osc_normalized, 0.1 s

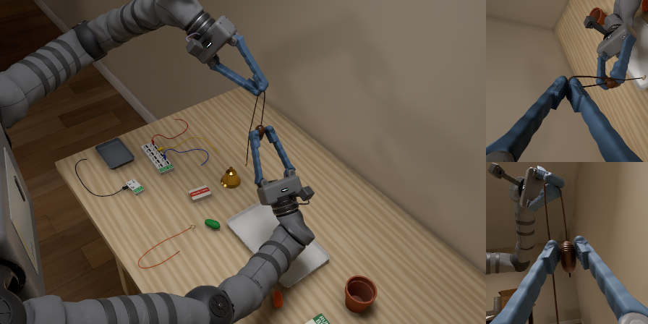R 627 104 1117, -6 73 69, 99 10 -2, 22. L 617 117 1246, 55 -58 -60, -48 36 -80, 0. Camera 231 -620 1830, 31 64 -70, 92 -39 5

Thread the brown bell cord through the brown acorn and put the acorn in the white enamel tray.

[0.000, 0.000, 0.000, -0.005, -0.004, 0.000, 0.98, 0.000, 0.000, -0.010, 0.000, 0.000, 0.000, 1.00]
